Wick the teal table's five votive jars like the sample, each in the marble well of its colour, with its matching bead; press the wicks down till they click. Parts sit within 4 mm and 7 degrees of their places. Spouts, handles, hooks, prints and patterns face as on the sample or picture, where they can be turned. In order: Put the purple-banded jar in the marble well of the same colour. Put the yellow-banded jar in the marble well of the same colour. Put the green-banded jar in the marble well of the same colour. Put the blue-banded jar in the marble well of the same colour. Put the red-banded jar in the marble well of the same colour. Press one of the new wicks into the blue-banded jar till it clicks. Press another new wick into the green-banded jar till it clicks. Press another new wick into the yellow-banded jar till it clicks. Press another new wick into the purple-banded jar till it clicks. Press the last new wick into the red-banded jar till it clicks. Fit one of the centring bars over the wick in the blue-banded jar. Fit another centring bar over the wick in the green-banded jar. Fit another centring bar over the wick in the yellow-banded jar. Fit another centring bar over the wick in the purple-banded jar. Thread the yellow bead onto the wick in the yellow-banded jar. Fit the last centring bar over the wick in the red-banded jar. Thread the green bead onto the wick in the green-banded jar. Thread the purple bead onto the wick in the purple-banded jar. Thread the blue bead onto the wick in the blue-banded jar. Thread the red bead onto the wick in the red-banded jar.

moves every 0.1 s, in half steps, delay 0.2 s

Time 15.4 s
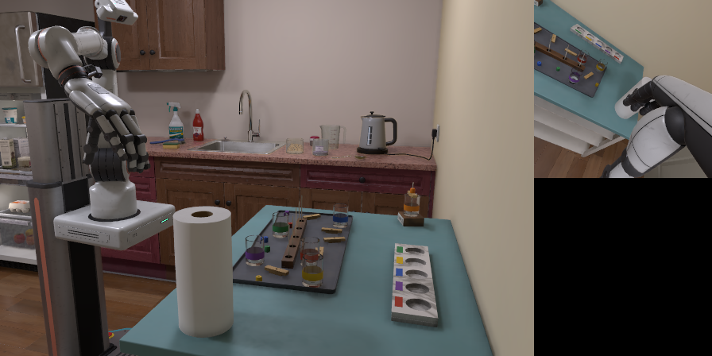C513 R409548507499600499591500459136t521485675i530648677m506649678r482650673l460647646e368482619

hold
B503498500
B510491500
R502500499 B520482500
B530473500
B538467500
B543462500
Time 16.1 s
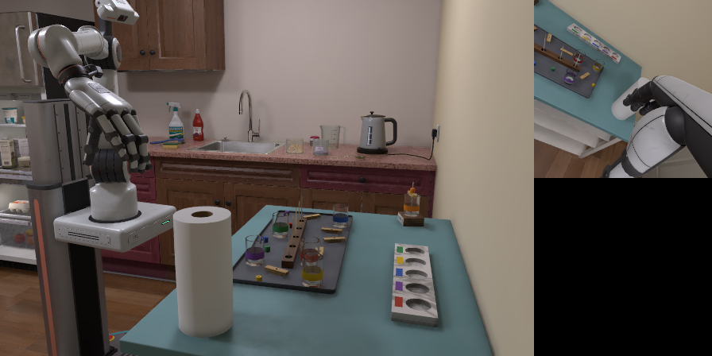C513 R412548500500600499591500459136t521484675i530648677m506649678r482650673l460647646e370482614

B546459500
B547458500
B545460500
B543462501
B537468501
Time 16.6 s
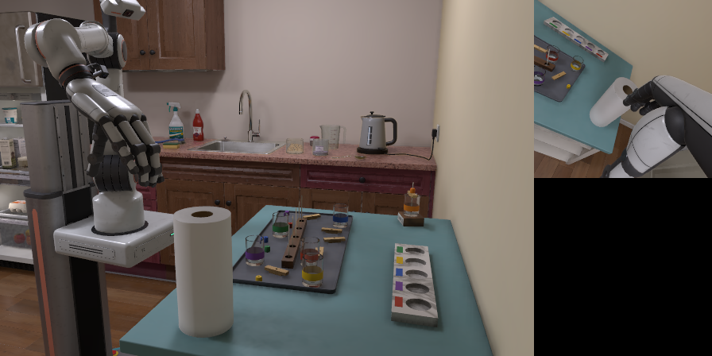C513 R426548471499600499591500459136t521484675i530648677m506649678r482650673l460647646e383482586

B529474500
B520482500
B510491500
hold
hold
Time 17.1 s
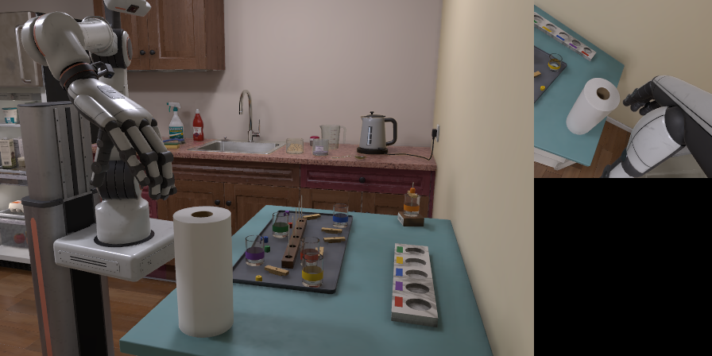C513 R435548450499600500591501460136t521484675i530648677m506649678r482650673l460647646e394482563

hold
hold
hold
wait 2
Ri498500500m500488500r500497501
Ri496500500m500457491r500465500l501486506
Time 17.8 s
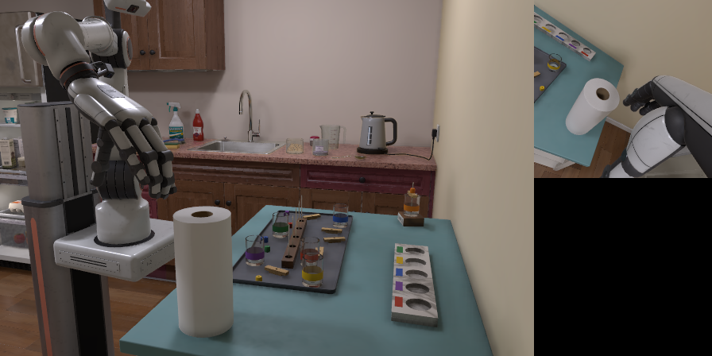C513 R435548451499600499591500460136t521484675i530648677m506649678r482650673l460647646e394482563

Ri493500499m501426462r501423476l505444506
Ri494500499m503433441r503420439l510414475
Rm506464443r503452432l509431438
Rm502490473r502486455l505471442
Rm500497490r501498484l500498467
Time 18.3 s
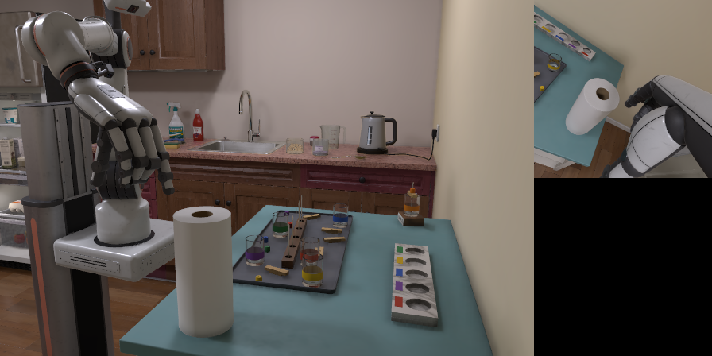C513 R435548451499600499591500459104t521484675i523648676m507572639r484570644l465584648e394482563

Rm500500495l501501493
Rm500500495r500500497l501500497
Rr500500497l501500497
Rr500500497l500500498
Rr500500497l500501498
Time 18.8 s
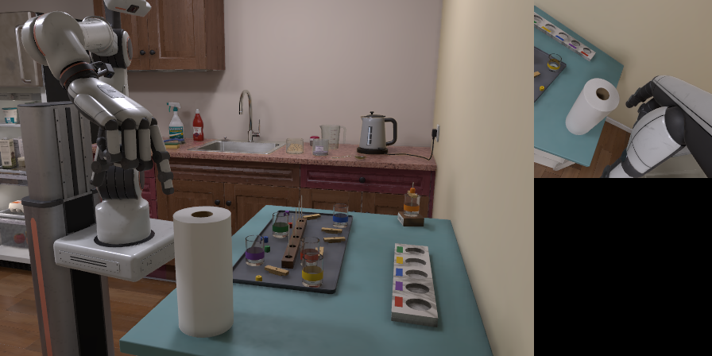C513 R435548451499600499591500460100t521484675i522648676m509562606r486556599l470554588e394482563

Rr500501498
hold
Rr500501499
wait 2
R513490518500496500500t500504501i500489502
R529482541500492500500t500509501i500483502
R549496568500486500500t500512501i500483501
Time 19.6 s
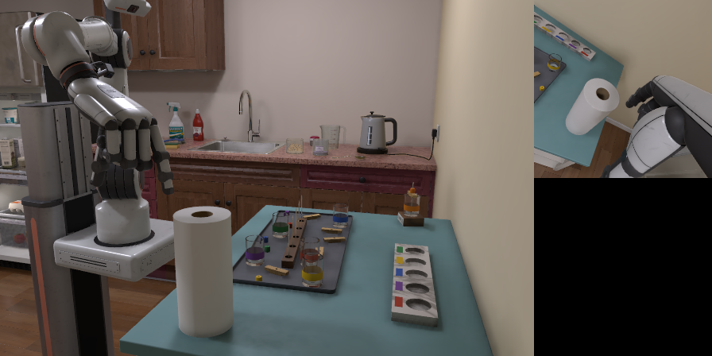C513 R435548451499600499592500460099t521484675i522648676m509562606r486557594l470556585e394482563

R566520588500480500500t500513500i500487500
R574536597500478500500t500512500i500487500
R572540599502476499500t500512500i500487500
R574542600502474499500t500513500i500487500
R574542597500474497500t500512500i500495500
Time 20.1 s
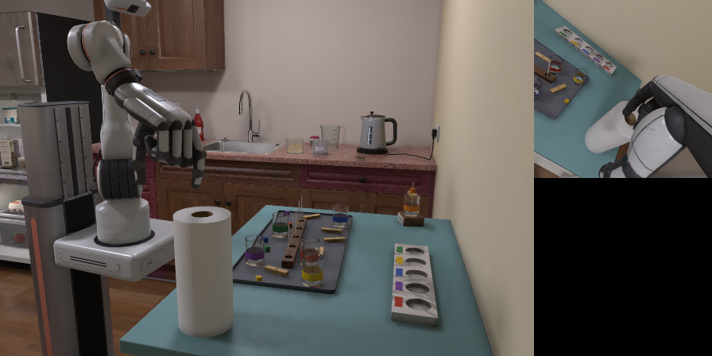C513 R451552472499600499597501475066t522504677i522621678m509562605r486557594l470556585e391483574

R575544599500472497500t500511500i500495500
R572546599503472497500t500503500i499500500
R573550596503472497500t500504500i500492500m500500499r500500498l500500499
R571556594502472496500t500501500i500498500m499500500r500500499l500500499
R570564593502474496500t500504500m500500501l500499500
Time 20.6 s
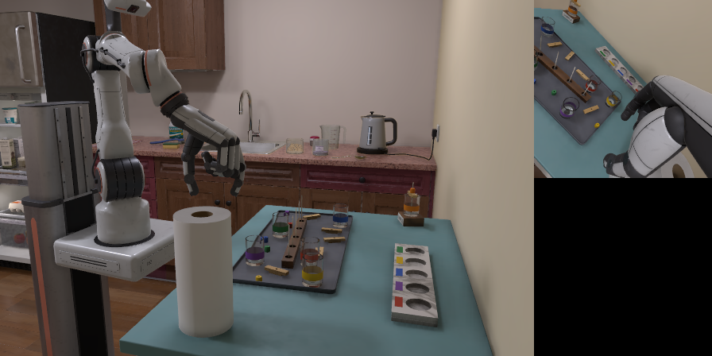C513 R471564499499600498600501501047t522518677i521611678m509562605r486557594l470556585e383485580

R565570587502476496500t500505500i500497500m501500500l501500500
R556578576502478496500t501513499i501487499m500500496r500501497l500501497
R546582561502482496500t500502500i500499500m499500500r500500501l500500501
R529576538502486496500i499506500m500500501l500500501
R515566521502490496500
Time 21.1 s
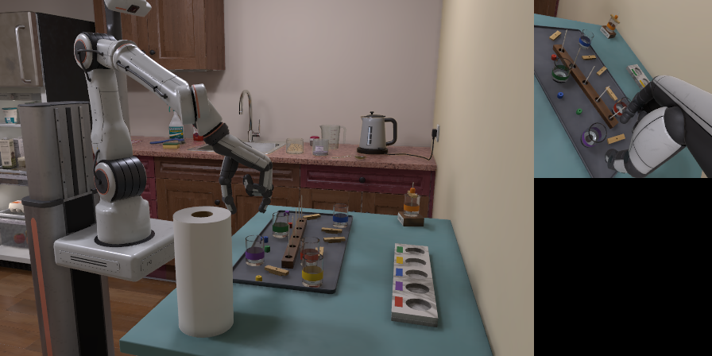C513 R488583522499600498597502524031t522529676i522600678m509562603r486557591l470556583e381483572

R506538508m500500501
R501514502
hold
R497500497502500499500
hold
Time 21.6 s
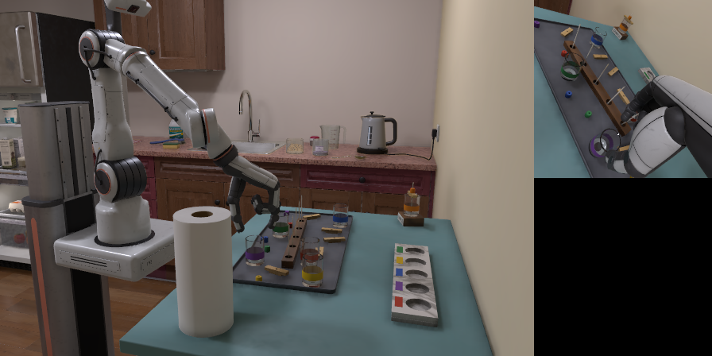C513 R492594526500600499596500530039t522525677i521609678m509562606r486557594l470556584e387482566

hold
R497522500500486500500
R494544500500474500500
R496552498500480500500
R499544498t499504500i500498500
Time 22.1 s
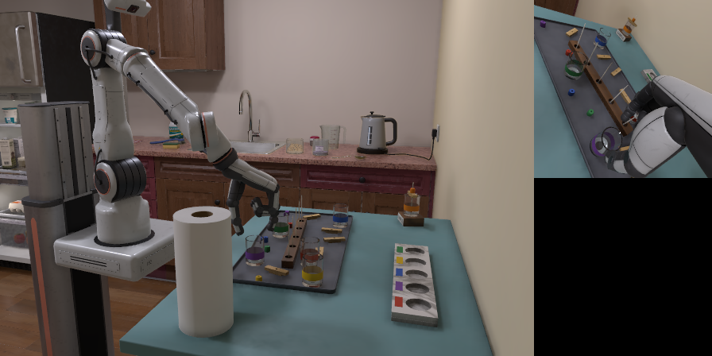C513 R491598526500600499593500536039t522525677i521609678m509562606r486557594l470556584e389482565

R498526501t499506500i500495500
Rt500506500
Rt500505500i500496500
Rt500504500i500496500
R499500498t500504500i500496500
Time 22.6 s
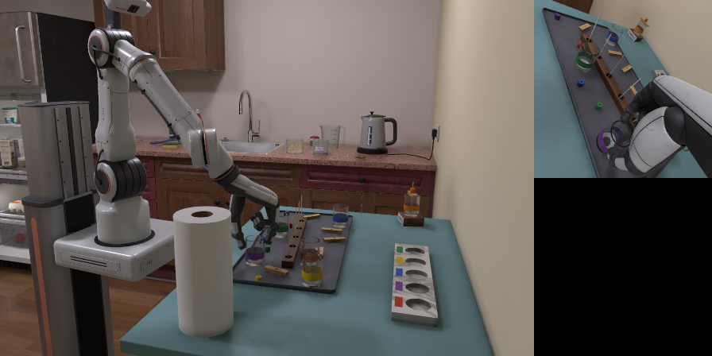C513 R491605526500600499591500542031t521531677i521605678m509562606r486557594l470556584e396482560

Rt501504500i500496500
Rt501504500i499500500
Rt500502499i500497499m500500499r500500499
Rt500507498i501491498m500500496r500501496l501500497
Rt501513497i502485497m500499495r500500496
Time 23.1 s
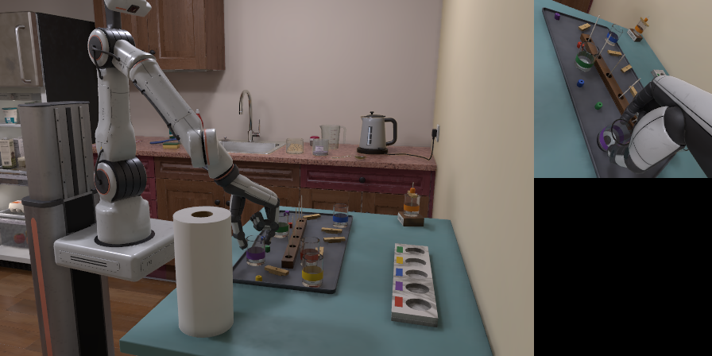C513 R491605526500600499591500542026t521535677i521603678m509562606r486557594l470556584e396482560

Rt501514497m500500495r500500496l501501496
R500494500m500500495r500500496l501501496
R502474499500502500500m500500496r500500496
R505452493500504500500i501487498m500500496r500501496l500501497
R519434479500506500500m500500496r499501496l500501497
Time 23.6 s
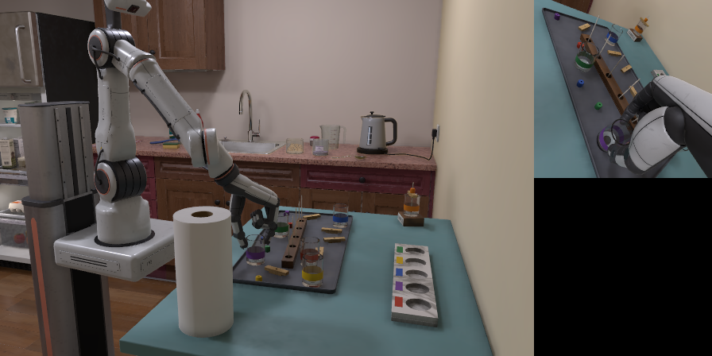C513 R491605526500600499591500541024t521536676i522600677m509562598r486557588l470557579e396482560

R538428461500508500500m500500496r499501496l500501497
R558438441501512502500m500500496r499501496l500501497
R573454425501514502500
R586470415500514500500m500502498r500502498l500501498
R590480414499516498500
